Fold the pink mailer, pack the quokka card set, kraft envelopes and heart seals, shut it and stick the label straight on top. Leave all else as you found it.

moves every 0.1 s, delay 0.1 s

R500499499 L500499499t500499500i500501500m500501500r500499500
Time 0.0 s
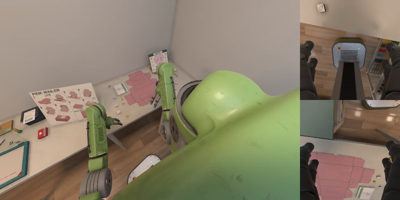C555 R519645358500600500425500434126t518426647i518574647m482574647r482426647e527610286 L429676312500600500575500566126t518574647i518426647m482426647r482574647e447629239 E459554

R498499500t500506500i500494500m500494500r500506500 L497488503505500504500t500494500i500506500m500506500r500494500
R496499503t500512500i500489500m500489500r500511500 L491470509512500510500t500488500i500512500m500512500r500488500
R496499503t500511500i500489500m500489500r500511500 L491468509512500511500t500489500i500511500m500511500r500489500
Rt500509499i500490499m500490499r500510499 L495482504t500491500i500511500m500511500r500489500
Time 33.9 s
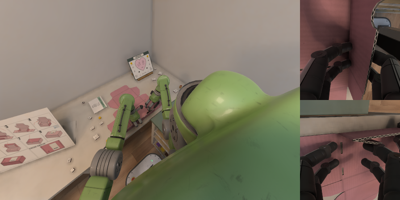C554 R502672359467592480432462438046t519470647i518532647m482530647r482470646e527618293 L474677324513598486564481426000t519512644i518497644m482497644r482511644e459613257 E459554

R530499531503500502500
R520499516i500499499
R508499505
Ri500499500
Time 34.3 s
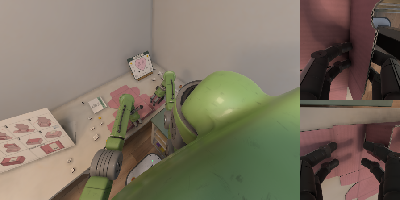C555 R511671369465592482433462437045t519470647i518531647m482530647r482470646e529617303 L474677324513598486564481426000t519512644i518497644m482497644r482511644e459613256 E459554

hold
hold
hold
R500500500
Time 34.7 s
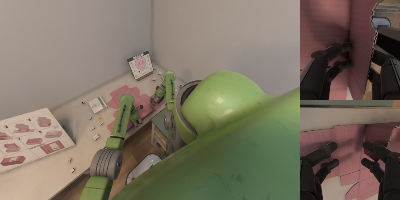C555 R511671369465592483432463437045t519470647i518531647m482530647r482470646e530617303 L474677324513598486564480426000t519512644i518497644m482497644r482511644e459613256 E459554

hold
R499500500
hold
hold
R500497502500500501500 L502508494499500501500
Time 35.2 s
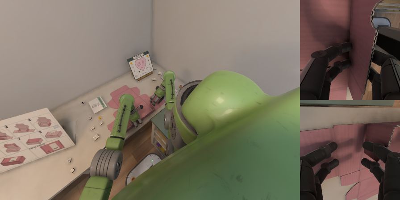C555 R511672369465592483432463437045t519470647i518531647m482530647r482470646e530617303 L474677324513598486564480426000t519512644i518497644m482497644r482511644e459613256 E459554

R498487517498499506500 L503500495504500505500
R494477534495498512500 L505490495509499509500
R490473543494497515500 L505481496514499512500
R484476544494497515500 L504478497517500514500
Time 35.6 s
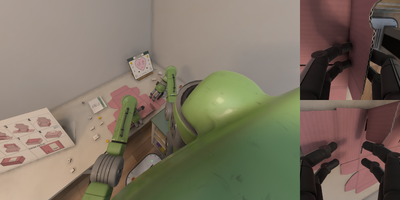C555 R509666378456587477438452438045t519470647i518531647m482530647r482470646e531612312 L475674323505600495566493425000t519511644i518498644m482497644r482510644e460614251 E459554

R473486539495498514500 L503480496519500515500
R465498534496498512500 L502482495519499515500
R468512524497499508500 L502483495519499515500
R477521515499500505500 L502485496518499514500r500471484
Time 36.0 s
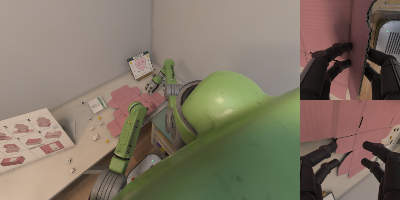C555 R497662394442575468452436440045t519470647i518531647m482530647r482470646e531602335 L475666322484596522564527428000t518511644i518498644m482497644r482510644e463619237 E459554

R487527505 L501490497512500509500
R495527499 L501496498505500504500
R499518497
R500507498
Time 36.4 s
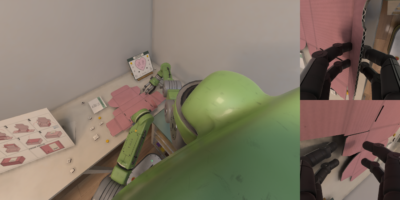C555 R492672396439572467454434441045t519470647i518531647m482530647r482470646e529603343 L476663323473590535560544434000t518511643i518498644m482497644r482509644e464622230 E459554

hold
hold
Rt499499500
Rt499498500
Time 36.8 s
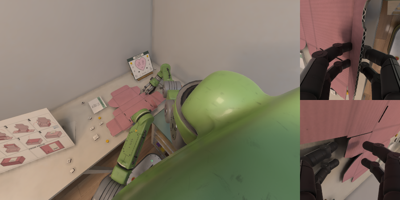C555 R492673397439573468453435440044t519471646i518531647m482530647r482470646e529604343 L476663323473590535560544433000t518511643i518498644m482496644r482509644e464622231 E459554

L500499498
L500499496
hold
Rt500497501
hold
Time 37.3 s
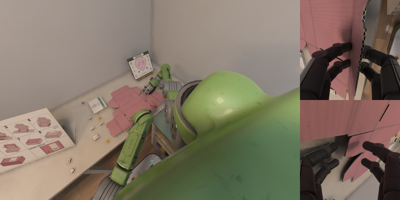C555 R492673397439573468453435440044t518471646i518531647m482530647r482470646e529604343 L476663322473590535560544433000t518511643i518498644m482496644r482509644e463622230 E459554

hold
R491500491 L500501499t500485492i500527481m500529480r500473485e501505502
R483499484t501497501 L500502499e501507502
R480496480t501497501e491515480 L500503499e500505501
R482490482e492513483 L499503498499500499500e500501502
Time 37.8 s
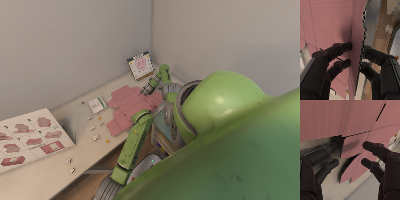C555 R489673394440573468453435440045t518470647i518531647m482530647r482470646e527606339 L476664322473590535560544433000t518511643i518498644m482497644r482509644e463625230 E459554

R489482489t500499500 L499507499493500494500
R495477494t500501499 L499509502486500489500
R498482497t500503499i500498500m500498500r500502500 L498513503482501486500
R498490497t500506499i500493499m500493499r500507499 L498514504482501486500
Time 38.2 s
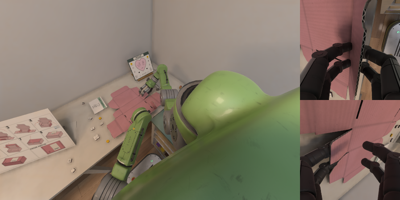C555 R485668390440573469453435440048t519467647i518531647m482530647r482466647e526610334 L476668322480595526563532430000t518511643i518498644m482497644r482510644e464624234 E459554

R498494497t500509498i500488497m500489497r500511498 L497516503482501486500
R498494496500500499500t500507498i500492498m500492498r500509498 L497517501481501485500
R498494496t500505499i500495499r500505499 L497520500481500485500
R497494496i500499501m500499501r500502500 L497522500483500486500i500526482m500528481r500471483
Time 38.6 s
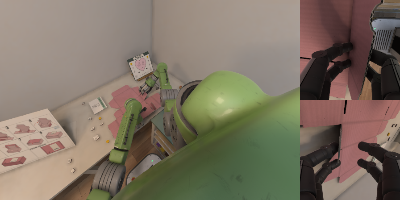C555 R484665389440573468453435440031t519474645i518521645m482521645r482474645e525609332 L475675322500600500566500424000t518512643i518498644m482497644r482510645e461619246 E459554

Rt499494502i500510502m500510502r500494502 L498515500489500491500
L500510498t500483492m500526483
Rt499493501r500495501
Rt500497500
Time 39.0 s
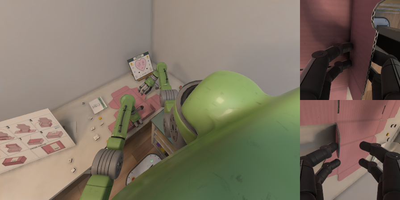C554 R483664389440574468452436440041t518470647i518527646m482527646r482471647e525609332 L475679324514598485564479426000t518513644i518499643m482498643r482511645e459614257 E459554

hold
hold
R500500501t500501500
Rt500502499
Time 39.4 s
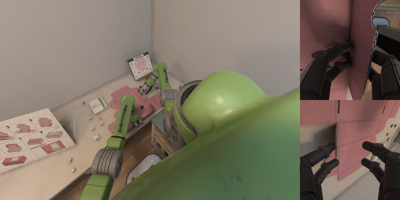C554 R483664389440574468452436440048t518466647i518530647m482530646r482469647e525609333 L475679324514598485564479426000t518513644i518499643m482498643r482511645e459614257 E459554

R500500501t500503499
hold
Rt500503500
hold
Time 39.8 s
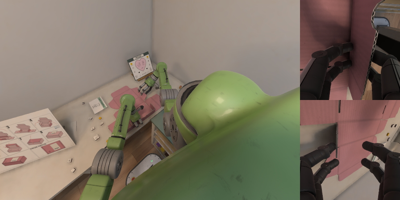C554 R483664390440574468452435440046t518468646i518530647m482530646r482469647e525609333 L475679324514598485564479426000t518513644i518499643m482498643r482511645e459614257 E459554

R495499493502501498500
R486498481504503495500
R478500472506504493500t501502500
R473504471506504493500
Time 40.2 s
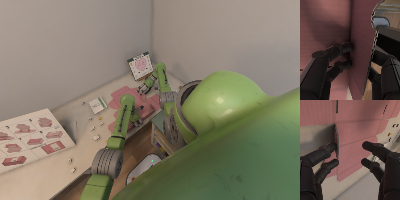C555 R481664386442576472449439440045t518469647i518530647m482530646r482469647e524611327 L475679324513598484564479426000t518513644i518499643m482498643r482511645e459614257 E459554

R472511475506503493500
R473517479506502493500
R478521482505502493500
R484523487504501494500
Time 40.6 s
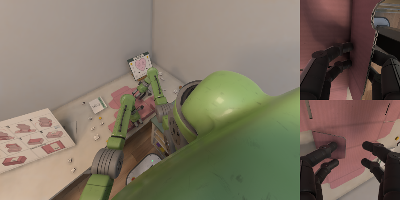C554 R470668377450584482440451437044t519470647i518530647m482530646r482469647e519619313 L475679324514598484564479426000t518513644i518499643m482498643r482511645e459614257 E459554

R495512495504501495500t499500500
R506491505506502494500
R516481511508503490500
R524483515512504485500t500498500
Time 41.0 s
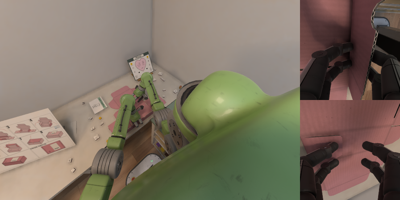C554 R468672374457590489435461435043t518471646i518530647m482530646r482469647e518622308 L475679324514598484564479426000t518513644i518499643m482498643r482511645e459614257 E459554

R530494513514505481500t500498500
R533503508514505479500t500499500
R528506504511504482500
R515504501
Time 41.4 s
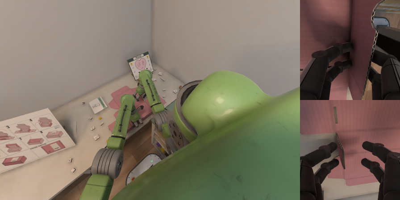C554 R480669380480598508424490435045t518469647i518530647m482530646r482469647e518622304 L475679324514598484564479426000t518513644i518499643m482498643r482511645e459614257 E459554

hold
R500500500500500499500
hold
hold
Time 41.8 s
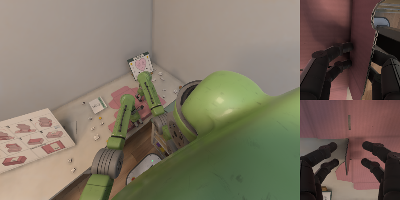C554 R484670381489598513423500436045t518469647i518530647m482530646r482469647e518623302 L475679324514598484564479426000t518513644i518499643m482498643r482511645e459614257 E459554

Ri500499500m500499500r500501500
Ri500493501m500494502r500506502
Rm500488497r500513497
Ri500492501m500487497r500514497
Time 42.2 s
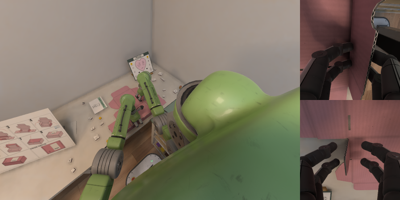C554 R484670381489599513423500436041t518469647i518527647m482527647r482472648e518623302 L475679324514598485564479426000t518513644i518499643m482498643r482511645e459614257 E459554

Ri500491500m500487496r500513496
Ri500491499m500490498r500511497
Ri500492499m500490498r500510497
Rm500490497r500510497
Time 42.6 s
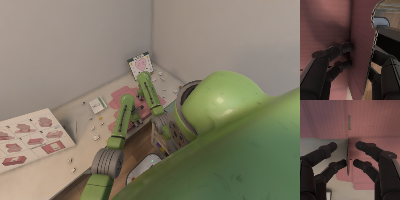C554 R484670381489599513423500436031t518469647i518517647m482512643r482488643e518623302 L475679324514598485564479426000t518513644i518499643m482498643r482511645e459614257 E459554

Rm500490497r500509497
Rm500490497r500509497
Rm500490496r500509497
Rr500510497
Rm500491496
hold
L501511497
R501500499 L501513497500500500500
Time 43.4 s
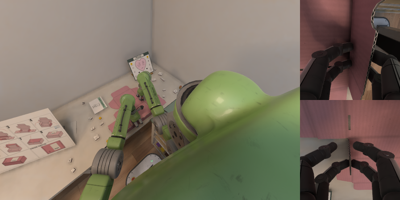C554 R483670381489599513423500436028t518469647i518513647m482507643r482493643e518623302 L475679324514598485564479426000t518513644i518499643m482498643r482511645e459614257 E459554

R504500498 L501515497
R508499496501500499500 L502517496
R509498494
R509499493501500498500 L502516496
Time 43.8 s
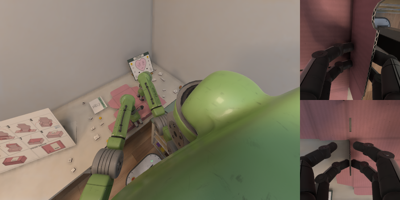C554 R485669380490598515423501436028t518469647i518513647m482507643r482493643e518624301 L475679325514598485564480426000t518513644i518500642m482499642r482512645e459615258 E459554

R508500492501500498500
R508500492501500498500
R508501491501500499500
R508501492501500499500
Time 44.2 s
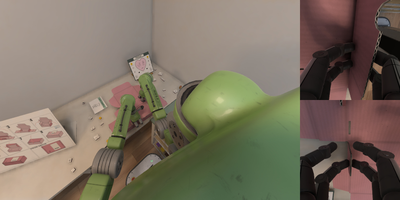C554 R488668377492598517423504436028t518469647i518513647m482507643r482493644e520625297 L475680325513598485563480425000t518515644i518502642m482500642r482512645e459615258 E459554

R508502492501500498500
R508502491501500498500 Li500521486
R508503491501500498500
R508504491
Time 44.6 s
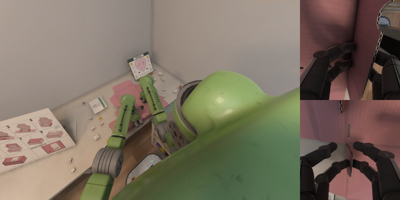C554 R491668374493598519423507437028t518469647i518513647m482507643r482493644e521626293 L475680325513598485563480425000t518516645i518503641m482499642r482512645e459614258 E459554

hold
hold
R502504499
hold
R503504499
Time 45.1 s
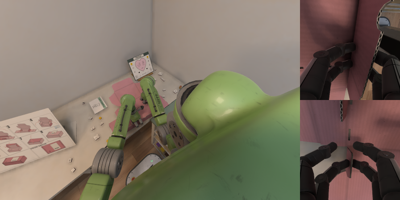C554 R492668372494598520423508437028t518469647i518513647m482507643r482493643e522626291 L475680325514598485563480425000t518516645i518503641m482499642r482512645e459614258 E459554

R508504499500500498500
R513504498500501498500
R513505496499502498500
R509506493499502498500
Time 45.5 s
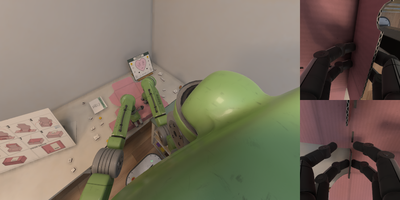C554 R495669372495598521422509438028t518469647i518513647m482507643r482493643e523627290 L475680325514598485563480425000t518516645i518503641m482499642r482512645e459614258 E459554

R507506492499501497500
R506507491499501497500
R506508492499502498500
R506508492499502498500
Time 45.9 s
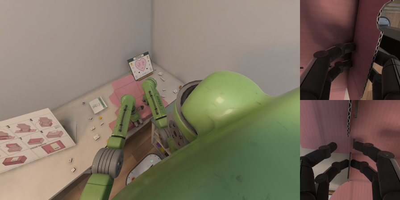C554 R497670369498598521421511439028t518469647i518513647m482507643r482492644e524627287 L475680325514598485563480425000t518516645i518503641m482499642r482512645e459614258 E459554

R506509492499501498500
R505509493499501498500
R505509493499502498500
R505510494499502497500
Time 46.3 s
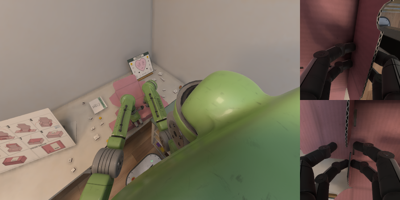C554 R499672367500598521420513441028t518469647i518513647m482507643r482492644e525628284 L475680325513598485563480425000t518516645i518503641m482499642r482512645e459614258 E459554

R504510494
R504510495500501498500
R504511495500502498500
R504511495499502498500
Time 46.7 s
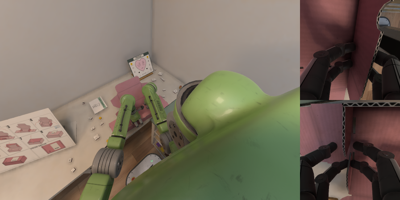C554 R501674364503598521419515443028t518469647i518513647m482506642r482492644e526629282 L475680325513598485563480425000t518516645i518503641m482499642r482512645e459615258 E459554

R503512496499502498500
R502511497499501498500
R502508498
R501505499
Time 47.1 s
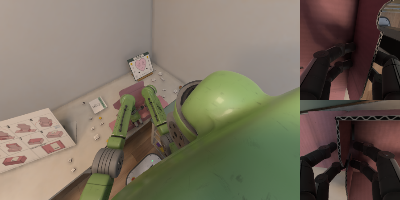C554 R502678363506598521418517445028t518469647i518513647m482506642r482492644e526629280 L475680325513598485563480425000t518516645i518503641m482499642r482512645e459615258 E459554

hold
hold
R501504499502500501500
R501503499505500503500
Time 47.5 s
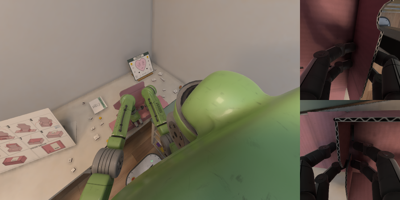C554 R502678363506598521418517445027t518469647i518513647m482506642r482492644e526629280 L475680325514598485563480425000t518516645i518503641m482499642r482512645e459615258 E459554

R502503499506500504500
R502502499506500504500i500502501
hold
hold
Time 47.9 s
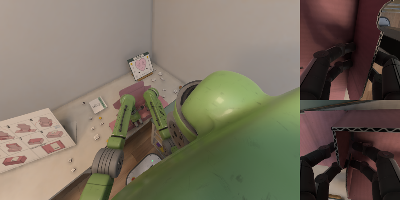C554 R502677363500596530417517446026t518469647i518511646m482507643r482492644e529631274 L475680325514598485563480425000t518516645i518503641m482499642r482512645e459614258 E459554

hold
Rt500512501
Rt500520496i500504502
Rt500521494i500506502
Rt500520493i500507503
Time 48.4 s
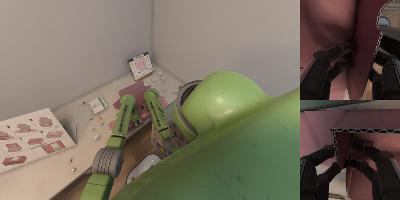C554 R502677363500595530417517446014t518481646i518511646m482507643r482492644e529631274 L475680325514598485563480425000t518516645i518503641m482499642r482512645e459615258 E459554

Rt500516494i500508503
Rt500515494i500509503
R501504499t500515494
Rt500514495
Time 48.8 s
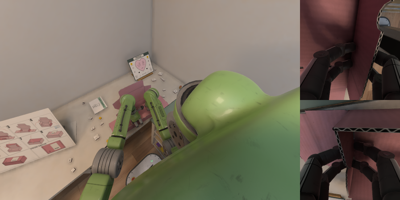C554 R502677363500595530417517446000t518498641i518514647m482507643r482492644e529631274 L475680325513598485563480425000t518516645i518503641m482499642r482512645e459615258 E459554

hold
hold
hold
L501510497500499500500
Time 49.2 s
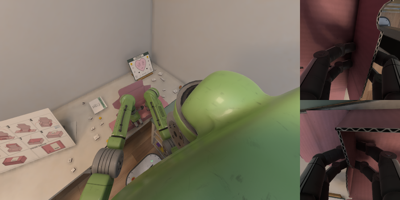C554 R502677363500595530418517446000t518502642i518517647m482507643r482492644e529631274 L475680325513598485563480425000t518516645i518503641m482499642r482512645e459615258 E459554

L500506498
L500503499500500500500
Ri500502501 L500500499
hold
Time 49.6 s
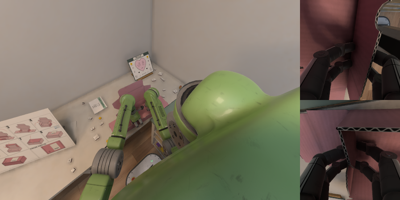C554 R502677363500596529418517446000t518503642i518518647m482507643r482492644e528630273 L475679324513598484562479425000t518515645i518502642m482499643r482512645e459614257 E459554

L499500500i500523484m500526483
Ri500501502
hold
Ri500500501 L500500499
R497503500500499500500 L500500499500498500500
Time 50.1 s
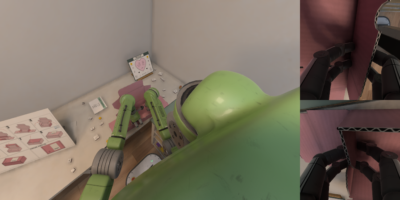C554 R502677362500596529418517446000t518503642i518518647m482507643r482492644e529630273 L475679324513598485563480425000t518515645i518502642m482499643r482511645e459614257 E459554

R495502501500497500500 L500500499500496500500
R494502502501496500500 L500500499500495500500
R494502502501496500500 L500500499500495499500
R494502502500497500500 L500500499500496499500
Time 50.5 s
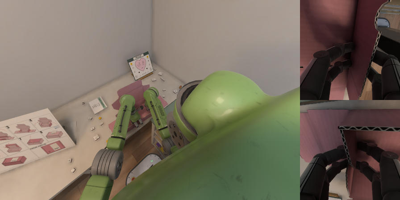C555 R501677363499596529420517442000t518504641i518519647m482507643r482492644e528631274 L475679324514598485566480428000t518515645i518502643m482498643r482511645e459614256 E459554

R493502501500497501500 L500500498500496500500
R493502501501496501500 L500500498500495500500
R494502501501496500500 L500500498500496500500
R496502500 L500500499500497500500
